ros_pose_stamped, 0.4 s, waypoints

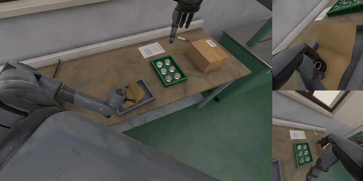R 583 65 1265, 0 0 -100, 100 0 0, 96, tips 17 -13 122, 29 106 123, 6 107 125, -18 107 121. L 407 253 844, 1 0 -100, -90 -45 -1, 41, tips 17 -14 124, 26 -71 125, 6 -72 124, -14 -66 121. Camera 112 28 1545, 47 21 -86, 41 -91 0
right_pose: {position: {x: 0.5833, y: 0.0645, z: 1.2654}, orientation: {x: -0.707, y: -0.707, z: 0.000, w: 0.000}}
right_gripper: {position: 0.0960}
right_thumb: {thumb_x: 0.0168, thumb_y: -0.0127, thumb_z: 0.1219}
right_index: {index_x: 0.0291, index_y: 0.1060, index_z: 0.1235}
right_middle: {middle_x: 0.0056, middle_y: 0.1070, middle_z: 0.1246}
right_ring: {ring_x: -0.0180, ring_y: 0.1068, ring_z: 0.1211}
left_pose: {position: {x: 0.4073, y: 0.2534, z: 0.8444}, orientation: {x: -0.850, y: 0.526, z: -0.005, w: 0.002}}
left_gripper: {position: 0.0406}
left_thumb: {thumb_x: 0.0169, thumb_y: -0.0145, thumb_z: 0.1236}
left_index: {index_x: 0.0257, index_y: -0.0711, index_z: 0.1250}
left_middle: {middle_x: 0.0056, middle_y: -0.0720, middle_z: 0.1242}
left_ring: {ring_x: -0.0143, ring_y: -0.0659, ring_z: 0.1209}

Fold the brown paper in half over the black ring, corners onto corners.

right_pose: {position: {x: 0.5835, y: 0.0644, z: 1.2653}, orientation: {x: -0.707, y: -0.707, z: 0.000, w: 0.000}}
right_index: {index_x: 0.0291, index_y: 0.1059, index_z: 0.1235}
left_pose: {position: {x: 0.4154, y: 0.2467, z: 0.8441}, orientation: {x: -0.850, y: 0.526, z: -0.007, w: 0.004}}
left_gripper: {position: 0.0261}
left_thumb: {thumb_x: 0.0196, thumb_y: -0.0336, thumb_z: 0.1208}
left_index: {index_x: 0.0247, index_y: -0.0577, index_z: 0.1218}
left_middle: {middle_x: 0.0056, middle_y: -0.0664, middle_z: 0.1225}
left_ring: {ring_x: -0.0148, ring_y: -0.0662, ring_z: 0.1209}
